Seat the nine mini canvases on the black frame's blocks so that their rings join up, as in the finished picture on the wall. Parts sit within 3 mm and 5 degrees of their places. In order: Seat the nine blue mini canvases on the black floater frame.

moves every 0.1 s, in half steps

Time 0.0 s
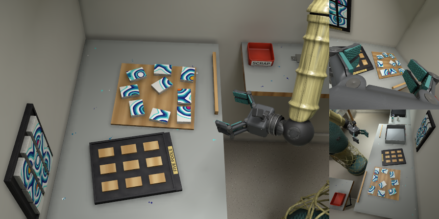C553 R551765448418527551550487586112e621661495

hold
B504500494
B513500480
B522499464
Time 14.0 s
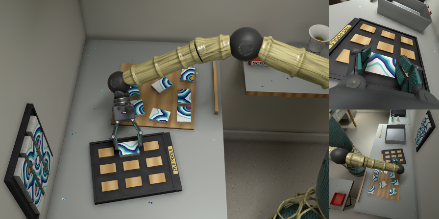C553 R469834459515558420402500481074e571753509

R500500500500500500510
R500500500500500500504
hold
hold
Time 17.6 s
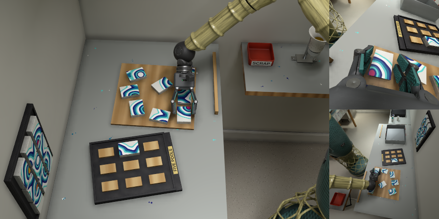C553 R522836500500560420400500500065e610719550

R500500500
hold
hold
hold
R499488498
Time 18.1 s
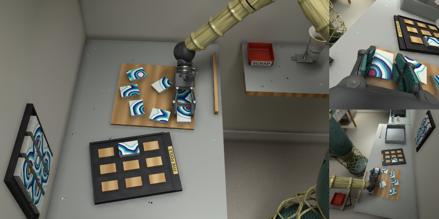C553 R522836500500560420400500500054e610719551

R499474498
R502464499
R499462498500502500500
R482468490500510500500
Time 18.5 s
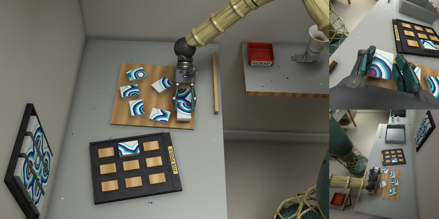C553 R522829500499560420400500501054e612715550

R465478477502518499500
R444486464502530499500
R426488454501540497500
R416490449501548497500
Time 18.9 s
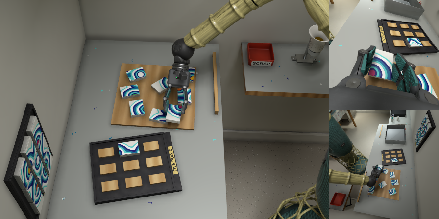C553 R510825493484561422402502522054e610712545

R410492443502550499500
R407494443502552499500
R407496443501552497500
R408498444501552497500
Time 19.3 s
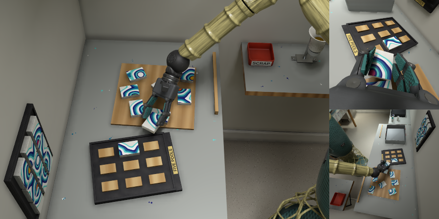C553 R490824481458562434417504556054e604710536

R407500443499552498500
R407502443499552498500
R407504443501552497500
R407508443502552499500
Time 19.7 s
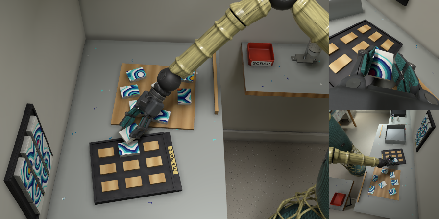C553 R469824469438564454445507583054e594713524

R410510443500550500500
R421512453497544499500
R436512462497536499500
R457510473500526500500
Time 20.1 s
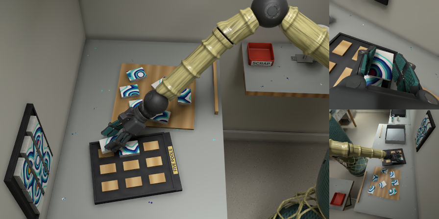C553 R452827458428564475474508596054e584722514

R473508484501518502500
R489504493e490516495
R496502498e496502493
R501500497500500500500e499500498
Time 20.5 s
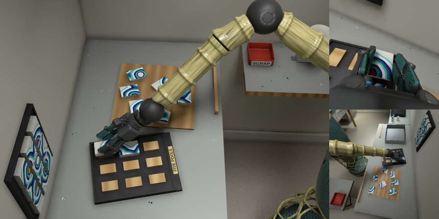C553 R449828456425564481482508598054e581725512

hold
hold
R500500500
R500504500
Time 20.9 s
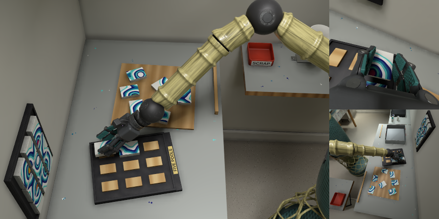C553 R449828456425564481482508598054e581725512

R500508500
R500510500
R500510500
R502510499
